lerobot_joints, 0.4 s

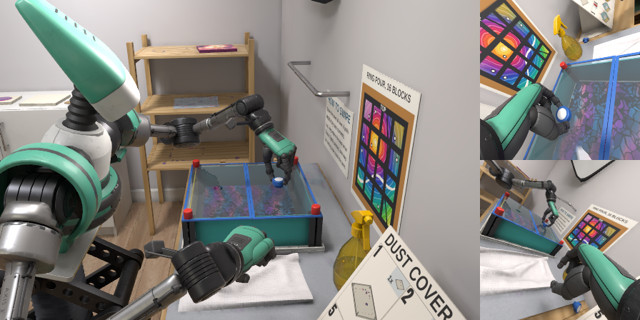R joints 11 56 26 118 110 -72 -43, 470 -271 144, 23 41 -88, 44 76 47, 17, tips 15 25 124, 15 69 126, 6 44 74, -10 40 66, -21 39 60. L joints 76 46 -44 108 71 -78 4, 574 119 134, 5 -2 -100, -71 71 -5, 17, tips 15 -24 124, 15 -69 125, 7 -45 62, -10 -43 56, -22 -41 51. Torso joints 127. Base. Camera 439 -879 613, 3 92 -39, 100 -4 -2
{"right_j1.pos": 11.0, "right_j2.pos": 55.5, "right_j3.pos": 26.0, "right_j4.pos": 118.3, "right_j5.pos": 110.5, "right_j6.pos": -72.2, "right_j7.pos": -42.8, "right_grip.pos": 17, "right_thumb_x.pos": 15.1, "right_thumb_y.pos": 24.8, "right_thumb_z.pos": 124.1, "right_index_x.pos": 15.3, "right_index_y.pos": 69.0, "right_index_z.pos": 125.5, "right_middle_x.pos": 6.1, "right_middle_y.pos": 43.7, "right_middle_z.pos": 74.3, "right_ring_x.pos": -9.6, "right_ring_y.pos": 40.4, "right_ring_z.pos": 65.7, "right_little_x.pos": -21.4, "right_little_y.pos": 39.3, "right_little_z.pos": 59.7, "left_j1.pos": 76.3, "left_j2.pos": 45.7, "left_j3.pos": -43.5, "left_j4.pos": 108.2, "left_j5.pos": 71.2, "left_j6.pos": -78.0, "left_j7.pos": 4.2, "left_grip.pos": 18, "left_thumb_x.pos": 15.0, "left_thumb_y.pos": -24.5, "left_thumb_z.pos": 124.1, "left_index_x.pos": 15.5, "left_index_y.pos": -68.5, "left_index_z.pos": 125.2, "left_middle_x.pos": 6.8, "left_middle_y.pos": -45.3, "left_middle_z.pos": 62.4, "left_ring_x.pos": -10.0, "left_ring_y.pos": -42.6, "left_ring_z.pos": 56.0, "left_little_x.pos": -21.8, "left_little_y.pos": -41.4, "left_little_z.pos": 51.0, "t1.pos": 127.0, "forward.pos": 0.0, "left.pos": 0.0, "turn_left.pos": 0.0}

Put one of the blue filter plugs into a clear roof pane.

{"right_j1.pos": 11.1, "right_j2.pos": 55.6, "right_j3.pos": 25.9, "right_j4.pos": 118.2, "right_j5.pos": 110.5, "right_j6.pos": -72.2, "right_j7.pos": -42.9, "right_grip.pos": 18, "right_thumb_x.pos": 15.0, "right_thumb_y.pos": 24.8, "right_thumb_z.pos": 124.1, "right_index_x.pos": 15.1, "right_index_y.pos": 68.4, "right_index_z.pos": 125.5, "right_middle_x.pos": 6.0, "right_middle_y.pos": 43.9, "right_middle_z.pos": 74.5, "right_ring_x.pos": -9.7, "right_ring_y.pos": 40.4, "right_ring_z.pos": 65.8, "right_little_x.pos": -21.1, "right_little_y.pos": 39.2, "right_little_z.pos": 59.2, "left_j1.pos": 75.2, "left_j2.pos": 45.9, "left_j3.pos": -43.9, "left_j4.pos": 108.2, "left_j5.pos": 70.5, "left_j6.pos": -76.9, "left_j7.pos": 3.9, "left_grip.pos": 2, "left_thumb_x.pos": 17.0, "left_thumb_y.pos": -41.5, "left_thumb_z.pos": 120.1, "left_index_x.pos": 17.2, "left_index_y.pos": -51.9, "left_index_z.pos": 121.0, "left_middle_x.pos": 6.8, "left_middle_y.pos": -44.5, "left_middle_z.pos": 63.1, "left_ring_x.pos": -10.1, "left_ring_y.pos": -42.8, "left_ring_z.pos": 55.7, "left_little_x.pos": -21.1, "left_little_y.pos": -40.7, "left_little_z.pos": 51.2, "t1.pos": 127.0, "forward.pos": 0.0, "left.pos": 0.0, "turn_left.pos": 0.0}
